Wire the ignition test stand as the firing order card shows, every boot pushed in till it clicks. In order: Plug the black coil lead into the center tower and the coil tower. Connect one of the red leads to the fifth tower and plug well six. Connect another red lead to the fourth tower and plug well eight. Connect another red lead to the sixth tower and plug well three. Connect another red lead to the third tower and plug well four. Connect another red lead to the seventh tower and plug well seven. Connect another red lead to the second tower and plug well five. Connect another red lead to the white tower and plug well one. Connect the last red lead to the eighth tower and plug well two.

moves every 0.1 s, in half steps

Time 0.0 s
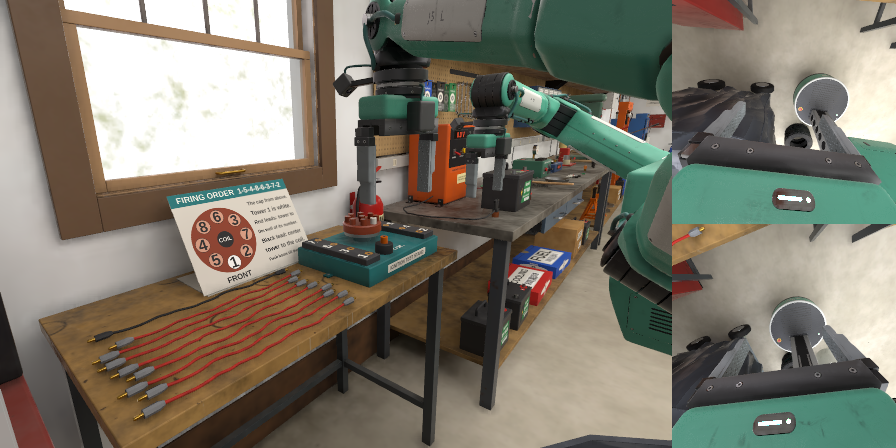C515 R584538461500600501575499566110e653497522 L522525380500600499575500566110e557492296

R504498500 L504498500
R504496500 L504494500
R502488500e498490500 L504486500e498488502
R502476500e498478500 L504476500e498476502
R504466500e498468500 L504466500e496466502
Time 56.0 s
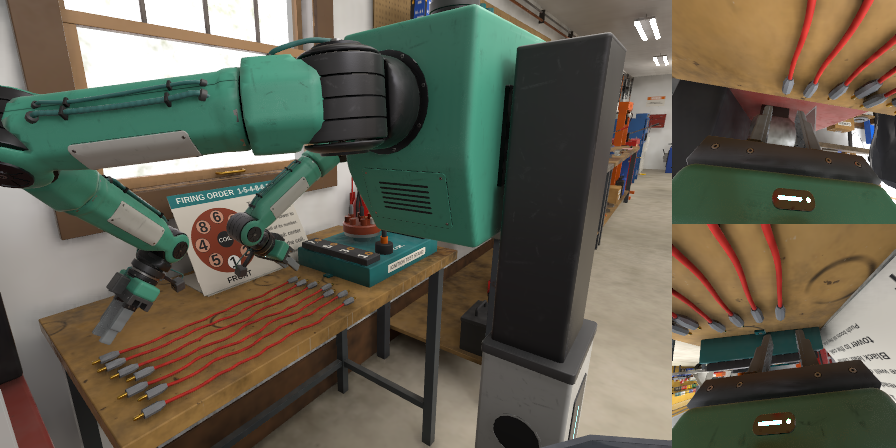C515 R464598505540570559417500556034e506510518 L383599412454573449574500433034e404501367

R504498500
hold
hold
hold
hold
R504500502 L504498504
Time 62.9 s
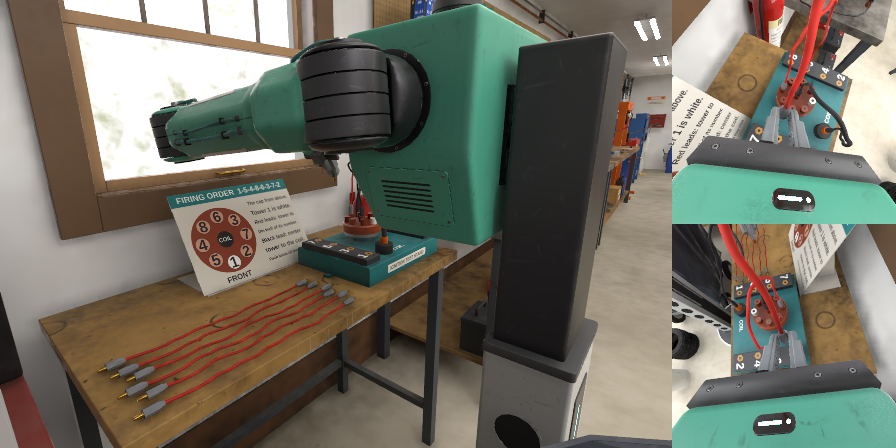C515 R534533603455571446426503567015e617493558 L498536544531574560589500454015e427502434

R521606526500500500500 L537520546509498495500
R509612509 L530542537506498497500
R500612496e476534505 L524560530504498498500e531536525
R490606485e476532503 L517570526e528540519
R486594480e476534503 L513574523502500500500e530542519
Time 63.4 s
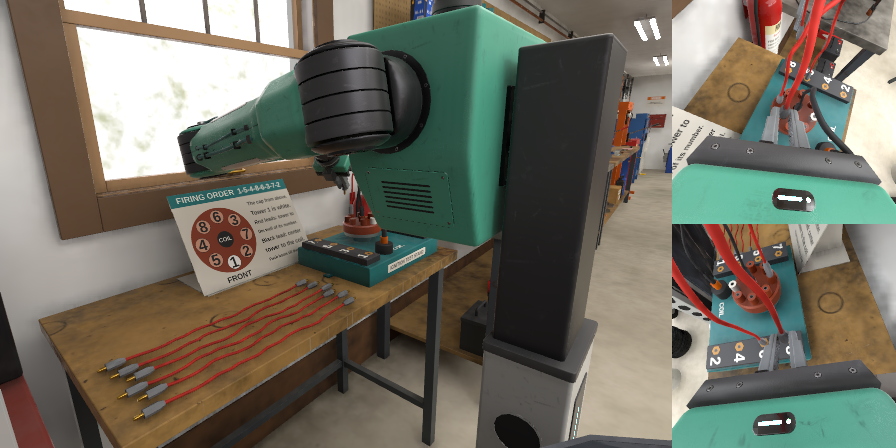C515 R535561605455571446425503567015e613502559 L505549553532571563589499455015e435511441

R485580478e476532503 L512566519
R485564478e480526500 L512556517
R490542481 L510540513
R492526485 L507526509
R495512491 L504514504
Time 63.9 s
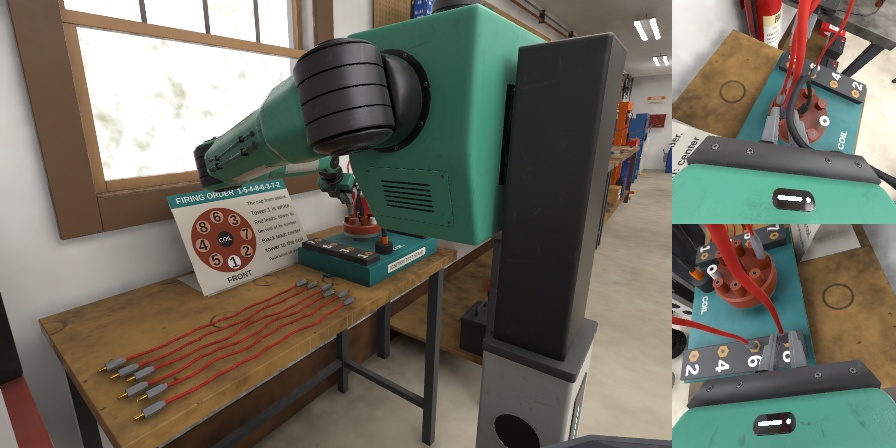C515 R531577600455571446426503567015e610508559 L508563558532571563589499455015e441518444

R497506492 L502506500
L502502498
R500498496 L500500498
hold
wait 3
R499496494
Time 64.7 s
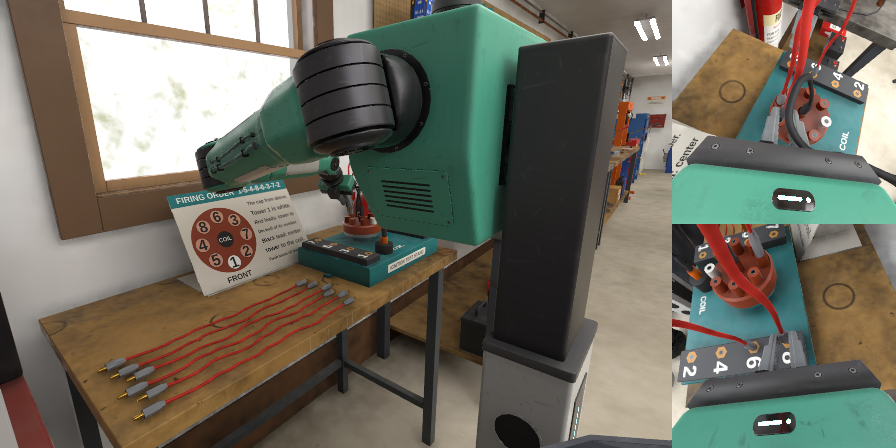C515 R531578600455571446426503567015e610508559 L508564558532571563589499455015e442519444

R497496492 L499498494
hold
L500498496
hold
hold
R500502496 L500502496
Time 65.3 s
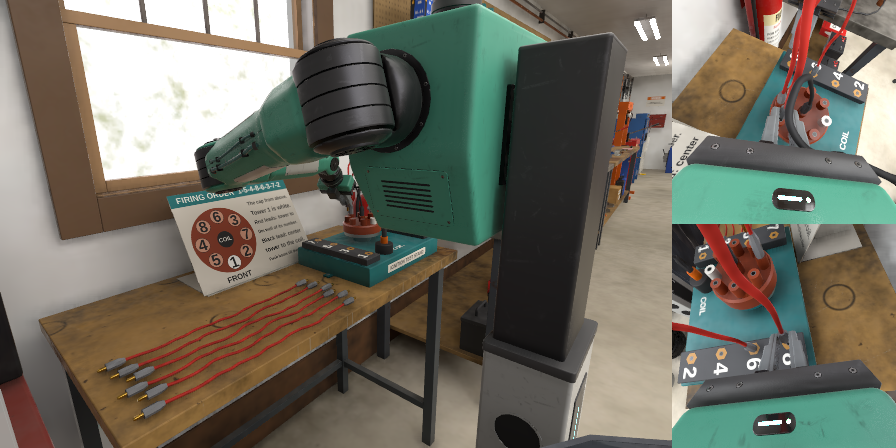C515 R530578599455571446426503567015e610508559 L507564558532571563589499455014e441519444

R498506496 L500508496
R498508498 L500508496
R498504498 L500506498
R500502496
hold
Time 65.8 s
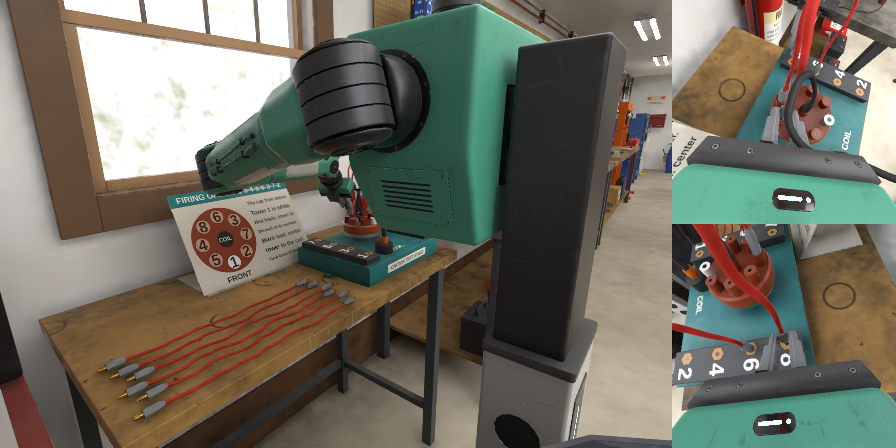C515 R530580600455571446426503567015e609509559 L507566558532571563589499455014e442520444

L502498496
hold
hold
hold
R502504498 L500504498
R502510498 L500512498
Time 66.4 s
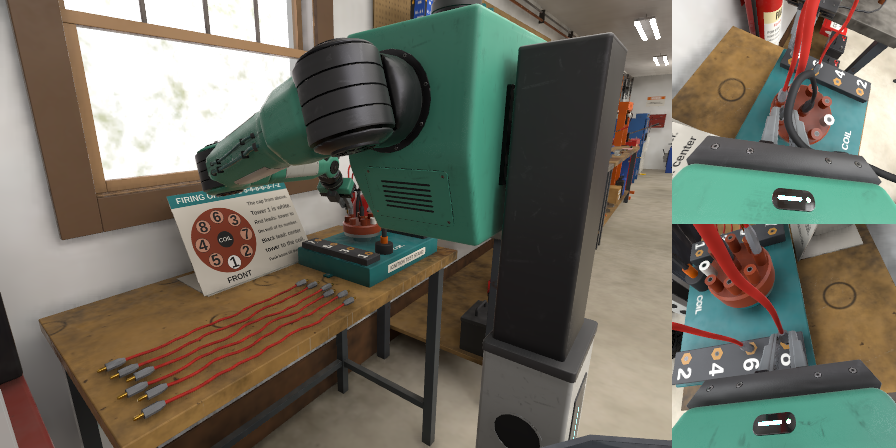C515 R530581600455571446426503567015e609510559 L507567558532571563589499455014e442520444

R502512496 L500514496
R502512496 L500512496
R500514498 L502514496
R500518498 L502520498
R502526496 L502528498
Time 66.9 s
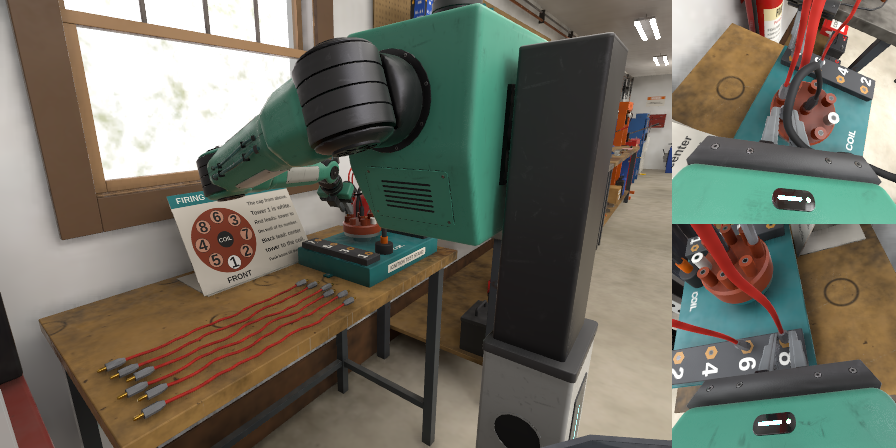C515 R530585600455571446426503567015e607512559 L507571558532570564589499455014e442523443

R502530496 L502532498
R502526496 L502528498498500502500
R500516496500500498500 L500520498
R500506496 L500508498
R500496496 L500498498
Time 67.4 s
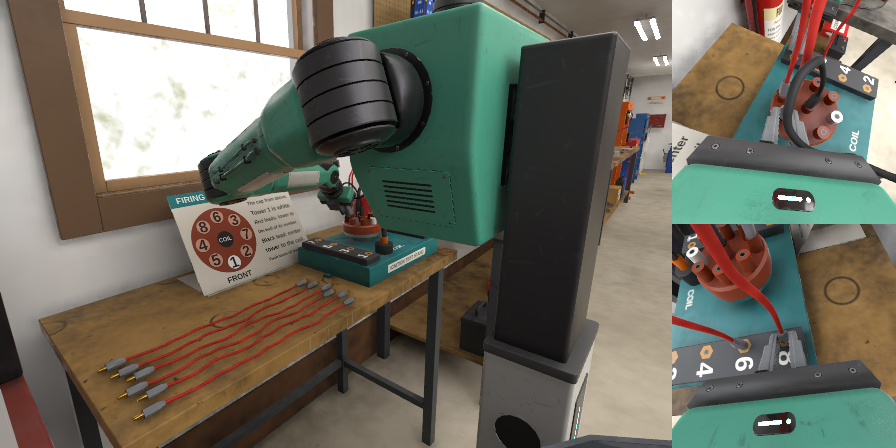C515 R530586600453570446426502567015e606514559 L507573558532569565589500455014e443525443

hold
R502498496 L502500496
hold
hold
R502500496500500498510 L500500496500500500510
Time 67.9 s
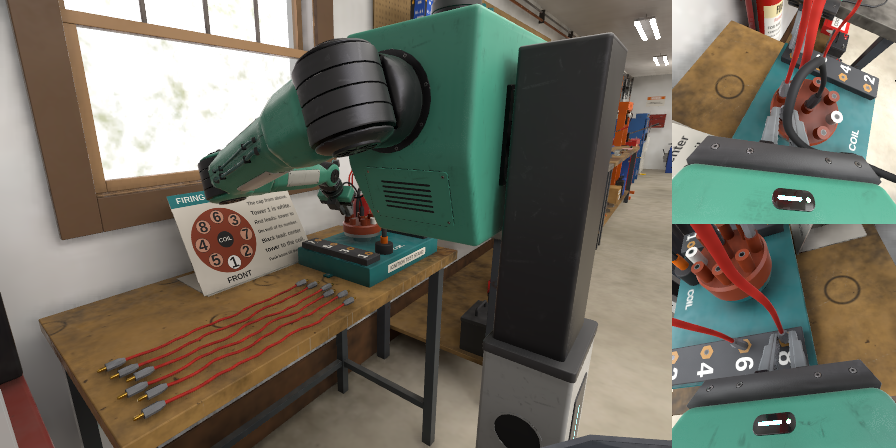C515 R530586600454571446426503567015e607513559 L507573558532570564589500455014e443524443

R502500496500500498508 L500500496500500500509
hold
hold
R502490500e488494503 L499494494
R507482505 L496486486
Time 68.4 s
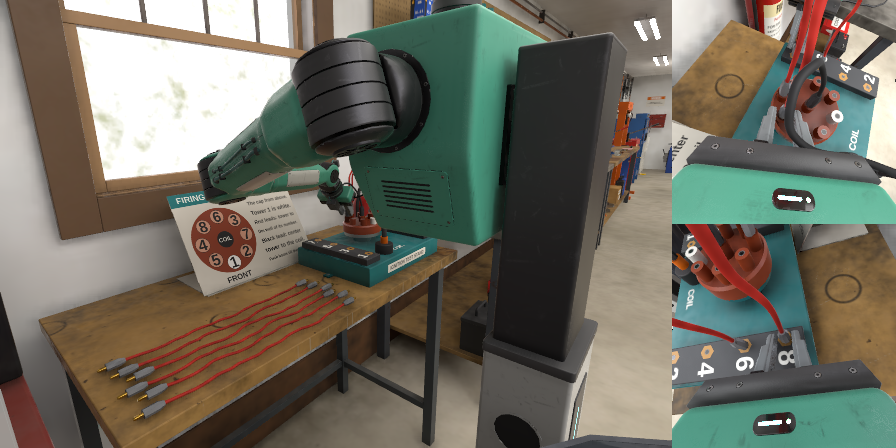C515 R530586600455571446426504567023e607512559 L507573558532570563589500455023e443524443

R512470513502500500500 L491476477498500502500e483482494
R516458516504500498500 L484472470e477476491
R520442520509500493500 L479470460496502502500
R523424524515498488500 L470472451493502507500
R523408522520498484500 L465478444489502509500
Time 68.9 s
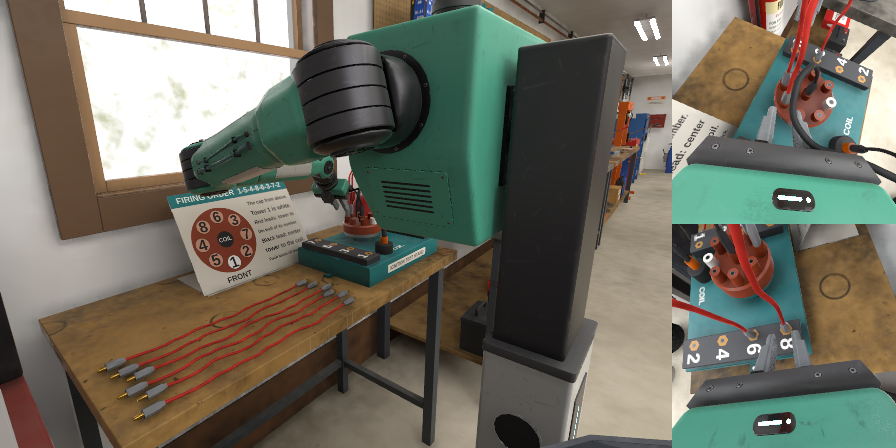C515 R535574606458577451426503567023e611505559 L502566550531573561589501454023e435518438

R520398518524500479500e520446502 L461488438485504512500
R514390513529500474511e518440500 L456496437481506514521
R506386503531498472500 L453500437480506514500
R501386492533498472500 L452502435480506514500e475466479
R494390483533498472500 L452504433480506516500e475464477
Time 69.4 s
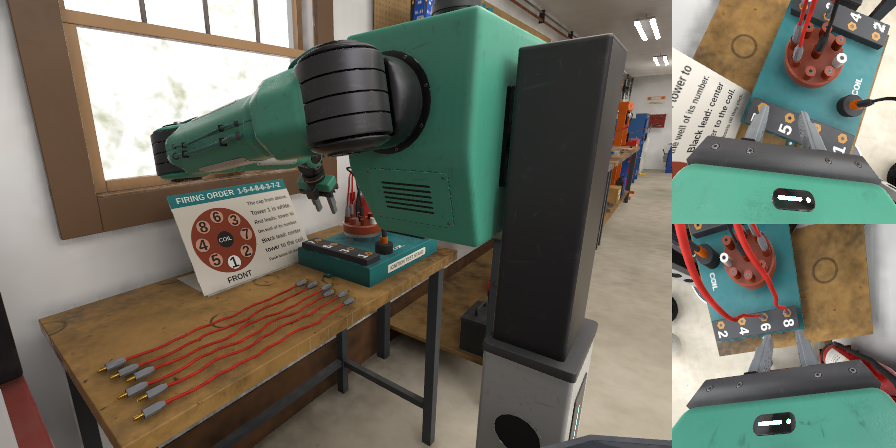C515 R538545608479594474426502567034e618491558 L490565533523585547586504450044e425510431

R487400471531498472500 L448504430480506516500e477464478
R480416462529500473500 L445506424478506519500e477468474
R474434453527500475500 L441504420476506519500e476468470
R467454441526498479500 L436504415474506519500
R462472430522498479500 L434504413474506519500
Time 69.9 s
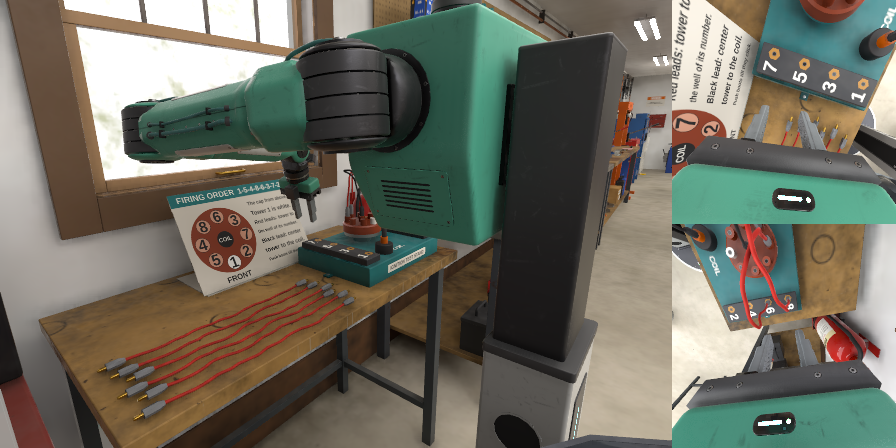C515 R532525598502600501426501568034e616481558 L474566513510596527582507444044e418500422

R455488421518500482500 L433506411474506521500
R448494411518500484500 L436506413476506519500e480468466
R443498404516498484500e435478510 L438506419478506517500
R440498400517498486500 L439504420480506516500
R438498398517500486500 L439504420480506516500
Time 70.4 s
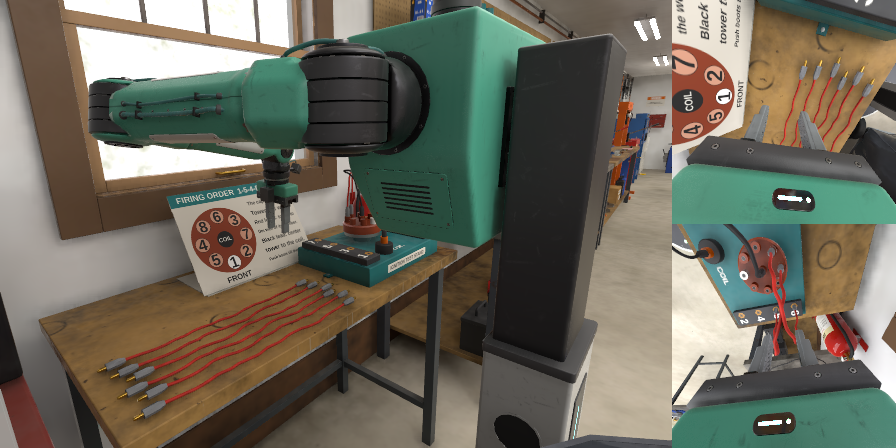C515 R518523574517597518426501567034e601476561 L457568491494600507578509438044e412492411

R440508398515500486500e401466501 L438510419480504516500
R441516404515500488500e396446492 L438510419480504516500
R445528408515500488500e394450486 L436512415480504516500
R450542411513498488500e389472483 L431512409480506516500
R452556417513498488500e382480475 L429514407480506516500
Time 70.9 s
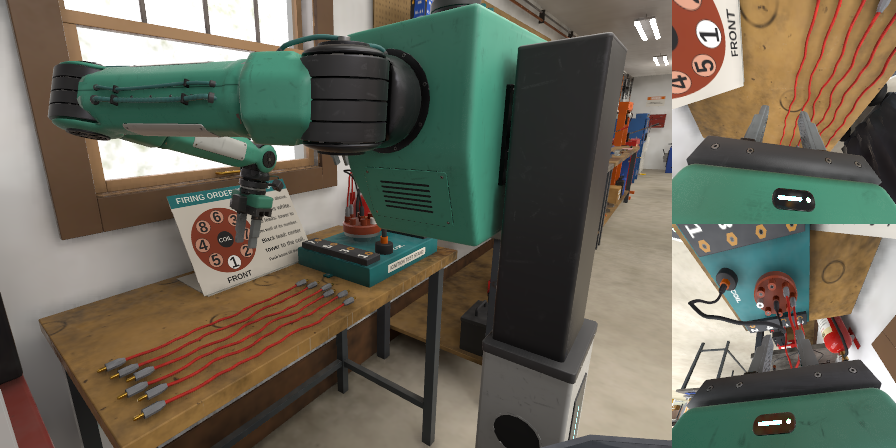C515 R502530549529591531426500567034e574466559 L440572469479597489573508432044e407488398

R453570421513500488500e380494471 L427516406480504516500
R455576425511500489500e380516470 L427518404480504516500
R455580425511500491500e383534467 L427520404480506514500
R457580426511500491500 L427520406481506514500
R457582426511498491500 L429522407482504516500
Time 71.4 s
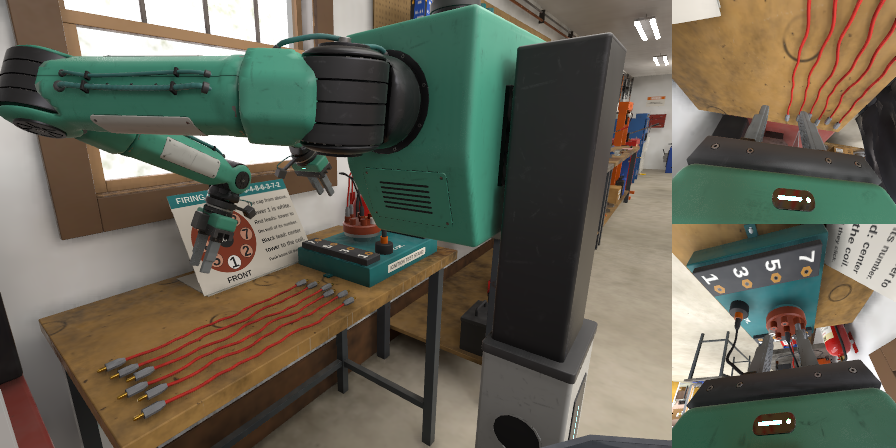C515 R489551529539583541426501568034e542470550 L419577443465590474569505427044e404487382

R457582426511498491500 L431524409482504516500
R460584428511500493500 L431526409483504514500e499504454
R462584430511500493500e406566432 L434528413483504512500e498518444
R462584432509498493500e413568427 L436528415485504512500e501536439
R465584438509498493500e426572430 L441532420485504512500e502540443
